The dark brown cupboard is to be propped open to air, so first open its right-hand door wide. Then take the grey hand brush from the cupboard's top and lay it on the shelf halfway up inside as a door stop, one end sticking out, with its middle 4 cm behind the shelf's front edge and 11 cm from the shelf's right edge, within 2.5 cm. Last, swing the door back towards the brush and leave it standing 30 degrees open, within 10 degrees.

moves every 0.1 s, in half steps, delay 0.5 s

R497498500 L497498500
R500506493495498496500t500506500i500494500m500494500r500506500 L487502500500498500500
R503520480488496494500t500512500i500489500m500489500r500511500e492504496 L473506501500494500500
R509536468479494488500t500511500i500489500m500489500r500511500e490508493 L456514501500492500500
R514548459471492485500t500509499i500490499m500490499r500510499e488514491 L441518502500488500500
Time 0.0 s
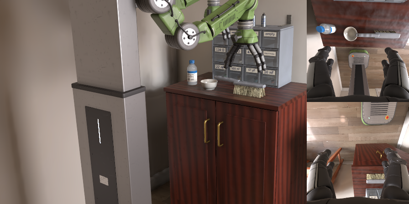C517 R588582637500600500424500566126t518426647i518574647m482574647r482426647e524544601 L572565744500600500576500435126t518574647i518426647m482426647r482574647e508519703

R527552452465488477500t500506500i500489500m500489500r500511500 L424524502500484500500
R537552447460484470500t500505500i500489500m500489500r500511500 L411526505500480500500
R547544449457478463500t500505500i500488500m500488500r500512500 L404528505500480500500
R556532458456474458500t500507500i500489500m500489500r500511500 L399530506498478501500
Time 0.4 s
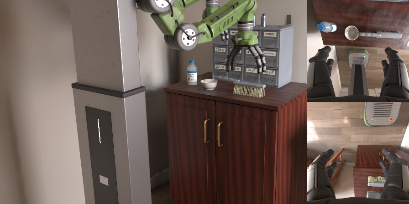C517 R589587633504600492423509563110t518437647i518563647m482563647r482437647e522545600 L568567744500600500578500437126t518574647i518426647m482426647r482574647e505522702

R562514473459470453500t500508500i500489500m500489500r500511500 L396528506498478501500
R564500489464464452500t500508500i500488500m500488500r500512500 L395526507500476503500
R562488509468460451500t500509500i500488500m500488500r500512500 L395524507500476503500
R558478527472458453500t500509500i500488500m500488500r500512500 L395522507498478501500e438516474
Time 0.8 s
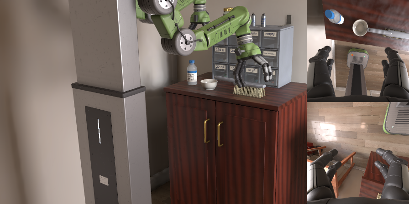C517 R598597622526591466421540547089t518445647i518550647m482550647r482450647e520550598 L551573745501600500585499448126t518574647i518426647m482426647r482574647e492532699

R551470544475454454500t500509500i500488500m500488500r500512500 L396520508498478501500e438506471
R542464559477450457500t500511500i500494500m500494500r500506500 L400516508501478502500
R528464574479448458500t500512500i500494500m500494500r500506500 L408514507500478503500
R518462587481446462500t500512500i500497500m500497500 L418510507500482503500
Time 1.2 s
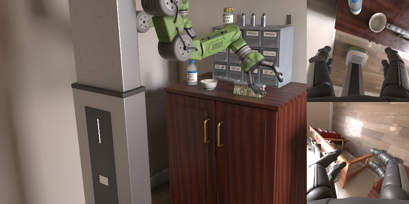C517 R612598619561565456433573514064t518455647i518536647m482536647r482464647e517554594 L529578746501600500593500463126t518574647i518426647m482426647r482574647e477539694

R505464599482442463500t500504499i500491498m500491498r500509498 L429508506500484503500
R492468606482440466500t500512496i500480493m500480493r500520493 L440506503500486500500
R477474612481440469500t500503499i500497499m500497499r500503499 L451504502500490500500
R462478616481438474500t500500501i500507502m500507502r500493502 L461504502501492502500
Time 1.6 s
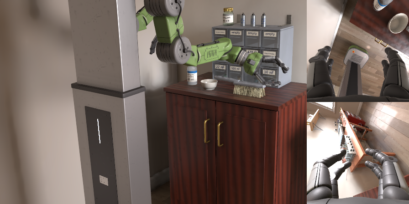C517 R622590632590535473459589481040t518469647i518525647m482525647r482475647e516555591 L508582748501600500598499478126t518574647i518426647m482426647r482574647e465542688

R448486614479438476500t500497502 L476502501
R436496611479438478500
R427506605476438481500
R419514599472440483500
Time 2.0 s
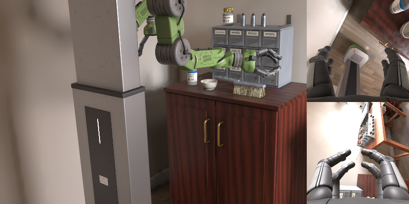C517 R621583655599511510494591459015t518480644i518512643m482512643r482489643e515556589 L495583749501600500599499488126t518574647i518426647m482426647r482574647e460543684

R412526589468442484500r500499500
R405536580466442485500 L499498498
R402546566462444486500
R401556555458448487500
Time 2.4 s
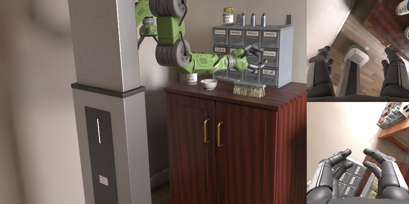C517 R609582680587502550528582449029t518477646i518522646m482522646r482478646e515557586 L492584749500600500600500490126t518574647i518426647m482426647r482574647e459543683

R406564538454452485500
R412570524451454485500
R426572508449460486500
R444566495451468485500
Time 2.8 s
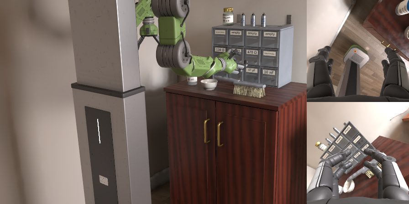C517 R589590697561510579556564448029t518477646i518522646m482522646r482477646e515558585 L492584750500600500600500490126t518574647i518426647m482426647r482574647e459543684

R462560483454474482500e508480507
R476552478460480483500
R486542475464486485500
R496534475469490486500
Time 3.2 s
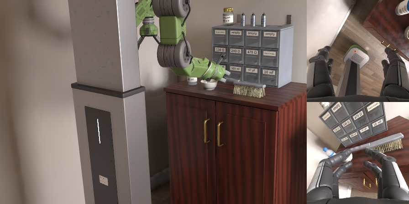C517 R571606703537534587578539451029t518477646i518522646m482522646r482477646e517556585 L492584750500600500600500490126t518574647i518426647m482426647r482574647e459543684

R500524477475494486500
R503518480480496487500
R504510485487498492500
hold
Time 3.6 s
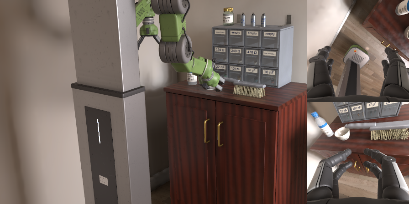C517 R565619699530556578588514456029t518477646i518522646m482522646r482477646e518553586 L492584750500600500600500490126t518574647i518426647m482426647r482574647e459543684

hold
hold
hold
hold
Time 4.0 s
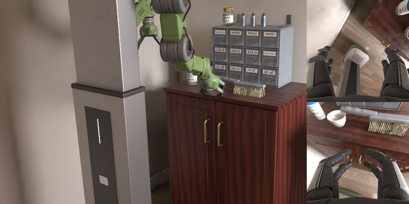C517 R566623695532564570591500458029t518477646i518522646m482522646r482477646e518552586 L492584750500600500600500490126t518574647i518426647m482426647r482574647e459543684

L498498497
R499498498
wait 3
R499504498e500506500 L499504498e501504502
R499514498e500516500 L499514498e501514502
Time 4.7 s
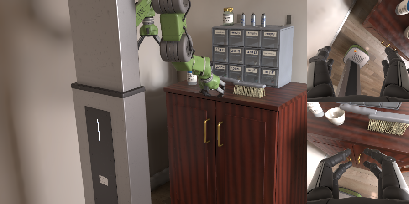C517 R566623695532564569591500458029t518477646i518522646m482522646r482477646e518552586 L492584749500600500600500490126t518574647i518426647m482426647r482574647e459543683

R499526498e500526500 L499526498e500526500
R499536498e501532502 L499536498e500534500
R499542498e501534504 L500542497e500538500
R500538497e501534502 L500536497e500536500
R500534497e500534500 L499534498e500534500
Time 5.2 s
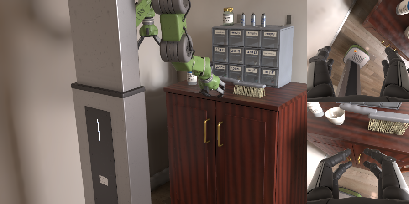C517 R566625695532564569591500458029t518477646i518522646m482522646r482477646e518554586 L492585749500600500600500490126t518574647i518426647m482426647r482574647e459544683

R499532498e500534500 L499532498e500534500
R499532498e500534500 L498534497e500534500
R499532498e500534500 L498532497e500534500
R499534498e500534500 L499534498e500534500
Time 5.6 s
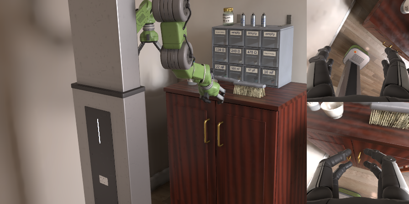C517 R566633695532564569591500458029t518477646i518522646m482522646r482477646e518561586 L492593749500600500600500490126t518574647i518426647m482426647r482574647e459552683

R499532498e500534500 L499532498e501534502
R499532498e500534500 L499532498e501534502
R499532498e499534498 L499530498e501534502
R499534498e500534500 L500532497e501534502
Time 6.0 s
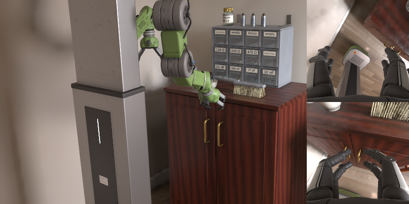C517 R566640695532564569591500458029t518477646i518522646m482522646r482477646e518568586 L492601749500600500600500490126t518574647i518426647m482426647r482574647e459559683

R499532498e500534500 L500530497e500532500
R499532498e500534500 L499534498e500534500
R499530498e500534500 L499532498e501532502
R500532497e500534500 L499532498e500532500
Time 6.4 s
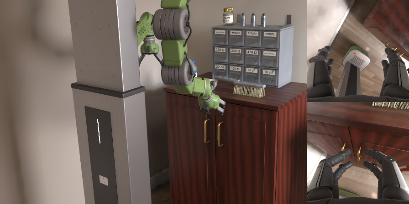C517 R566647695532564569591500458029t518477646i518522646m482522646r482477646e518575586 L492608749500600500600500490126t518574647i518426647m482426647r482574647e459567683

R500532497e500534500 L499530498e500532500
R499532498e500534500 L499532498e500534500
R499532498e500534500 L499532498e501534502
R499532498e500534500 L499532498e500534500
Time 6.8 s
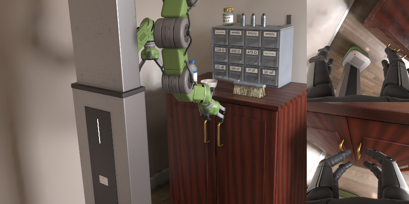C517 R566654695532564569591500458029t518477646i518522646m482522646r482477646e518582586 L492615749500600500600500490126t518574647i518426647m482426647r482574647e459574683

R499534498e500534500 L499534498e500534500
R499534498e501534502 L500534497e500534500
R500532500e500532500 L500532497e500534500
R500530500e500532500 L499530498e500532500
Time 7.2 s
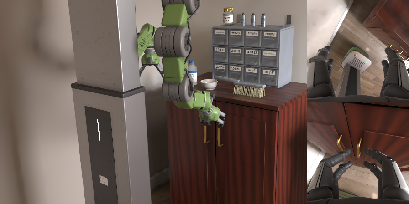C517 R566662695532564569591500458029t518477646i518522646m482522646r482477646e518590586 L492622749500600500600500490126t518574647i518426647m482426647r482574647e459581683

R499528498e500532500 L499528498e500530500
R499528498e499532498 L499530498e500532500
R499524498e499532496 L499524498e500530503
R499516498e499528496 L499516498e501524504
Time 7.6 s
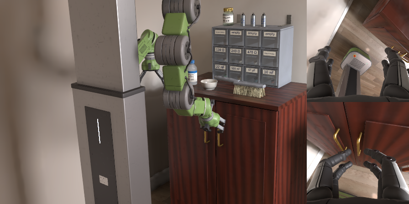C517 R566669695532564569591500458029t518477646i518522646m482522646r482477646e518597586 L492629749500600500600500490126t518574647i518426647m482426647r482574647e459588683

hold
hold
hold
hold
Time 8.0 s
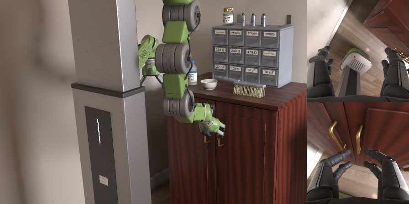C517 R566675695532564569591500458029t518477646i518522646m482522646r482477646e518603586 L492635749500600500600500490126t518574647i518426647m482426647r482574647e459594683

R507506512
R514510525502500499500
R519514536
R520516540502500499500
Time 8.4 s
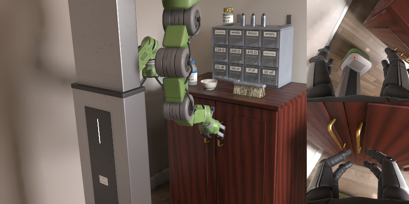C517 R566676695532564569591500458029t518477646i518522646m482522646r482477646e518605586 L492636749500600500600500490126t518574647i518426647m482426647r482574647e459596684

R517512540502500499500
R514510532502500499500
R511508522
R508506514502500499500
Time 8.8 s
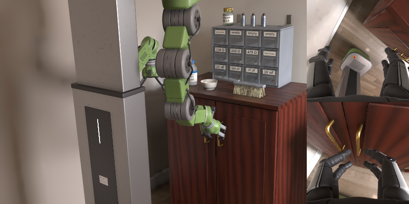C517 R568678699533564570591500458029t518477646i518522646m482522646r482477646e520607591 L492636749500600500600500490126t518574647i518426647m482426647r482574647e459596683

R502502506
hold
hold
hold
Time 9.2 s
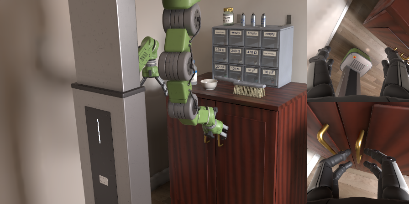C517 R572680707533563570591500458029t518477646i518522646m482522646r482477646e523608598 L492636749500600500600500490126t518574647i518426647m482426647r482574647e459596683

R500500500t500505500i500495500m500495500r500505500
hold
Rt500505500i500495500m500495500r500505500
Rt500505500i500495500m500495500r500505500
Rt500505500i500495500m500495500r500505500
Rt500505500i500495500m500495500r500505500
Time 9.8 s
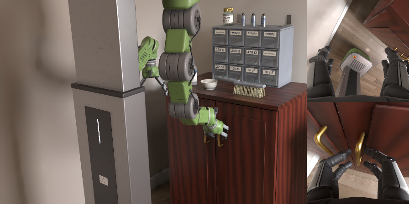C517 R572681708533562571591500458029t518477646i518522646m482522646r482477646e524608599 L492636749500600500600500490126t518574647i518426647m482426647r482574647e459596683

Rt500505500i500495500m500495500r500505500
Rt500505500i500495500m500495500r500505500
Rt500505500i500495500m500495500r500505500
Rt500505500i500495500m500495500r500505500
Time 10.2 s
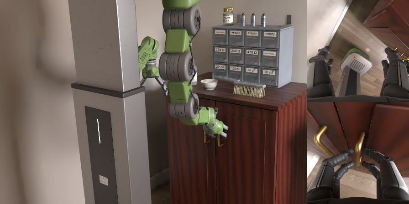C517 R572681708533562571591500458015t518485646i518516647m482516647r482484647e524608599 L492636749500600500600500490126t518574647i518426647m482426647r482574647e459596683

Rt500504500i500495500m500500499r500505500
Rt500502499i500495498m500494498r500505498
R498500497500498500500t500504497i500492496m500490496r500509496
R494500489500494500500t500502498i500496497m500494498r500505497
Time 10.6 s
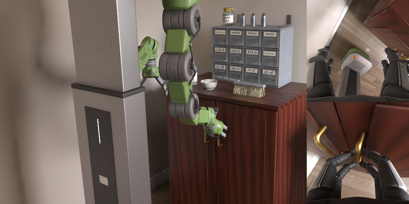C517 R572681708533562571591500458003t518491646i518510647m482510647r482490647e524608599 L492636749500600500600500490126t518574647i518426647m482426647r482574647e459596683

R492498483500488500500i500497498
R490498480500484500500r500502499
R488500474498482501500t500506497i500490495m500490495r500508496
R485502466498478501500t500507497i500486493m500489495r500510495
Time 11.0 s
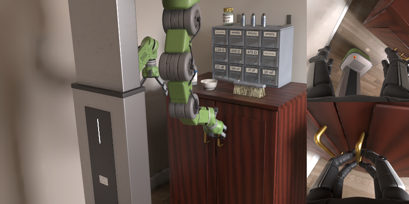C517 R572681708533563571591500458000t518494647i518507647m482508646r482493647e524608599 L492636749500600500600500490126t518574647i518426647m482426647r482574647e459596683

R481502459498472501500t500508497i500485493m500488495r500511495
R480500457500468500500t500508496m500487494r500512494
R482498456500466500500t500509496i500487494m500486493r500513494
R483498450500462500500t500510495i500486493m500484492r500515493
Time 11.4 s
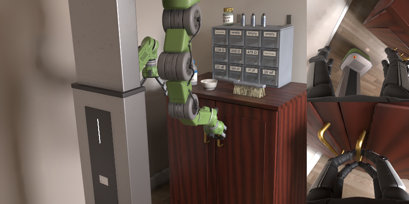C517 R571680706527563573594500466000t519494646i518509647m482507646r482494646e522608597 L492636750500600500600500490126t518574647i518426647m482426647r482574647e459596683

R483498445500460500500t500511494i500484491m500483491r500516492
R481498439500460500500t500512494i500483491m500482491r500517491
R483498428500460500500i500481490m500481490r500518491
R484498416500460500500t500514493i500480489m500479489r500519490
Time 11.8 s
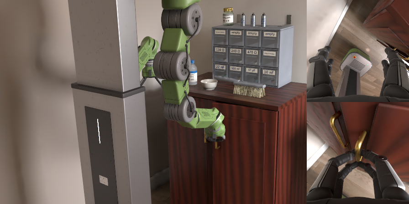C517 R566681697511564576599500486000t519495646i518505645m482506646r482495645e518609592 L492636749500600500600500490126t518574647i518426647m482426647r482574647e459596683

R490498407498462501500t500514492i500479488m500478488r500520489
R496500402497464500500t499515492i500478487m500477487r500521488
R504500399497466500500t499515491i500477486m500476486r500522487
R511500399497470500500t500516491i500476485m500475485r500523486
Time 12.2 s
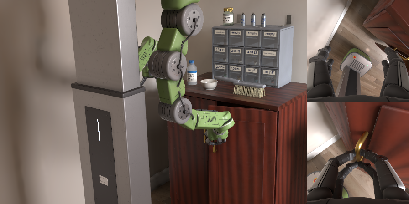C517 R562681685489564576599500514000t519495646i518506646m482506646r482495645e514609593 L492636750500600500600500490126t518574647i518426647m482426647r482574647e459596683

R518500398497472500500t500516491i500476485m500473484r500524486
R527500400497474500500t500517490i500475484m500472483r500525485
R535500401497476500500t500518489i500474483m500471482r500526484
R543500405497480500500i500472482r500527483
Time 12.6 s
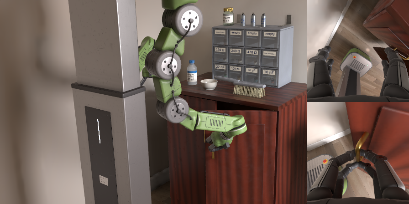C517 R560681665470565570592499540000t519496645i518505645m482506646r482496645e513609598 L492636749500600500600500490126t518574647i518426647m482426647r482574647e459596683

R548500408496486501500t500520488i500471481m500470480r500527482
R552500416496492501500t500521487i500470480m500468479r500529481
R555500423t500522486i500468478m500468478r500530480
R554500432497502500500t499523486m500467478r500531479
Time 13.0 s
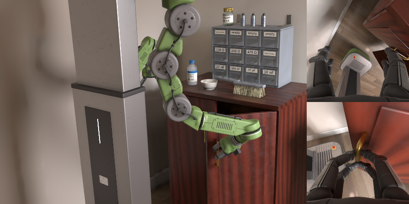C517 R564681644458566562582499557000t519496645i518505645m482506646r482496645e522609601 L492636749500600500600500490126t518574647i518426647m482426647r482574647e459596683

R554500442497506500500t499524485i500467476m500466476r500532478
R551500449496510501500t500524484i500466475m500465475r500532477
R547498457496512501500t500525484i500465474m500464474r500533476
R543498465496510501500t500526483i500464473m500463473r500534475
